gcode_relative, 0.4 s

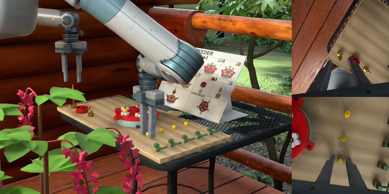R 432 -330 758, 0 0 -100, -39 -92 0, 34. L 571 131 876, 0 0 -100, 31 -95 0, 49. Camera -816 -1031 1292, 84 48 -27, 50 -87 0

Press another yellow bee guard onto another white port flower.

T1 G91 G1 X0.0 Y0.0 Z0.0 A0.0 B0.0 C0.0 S0.0
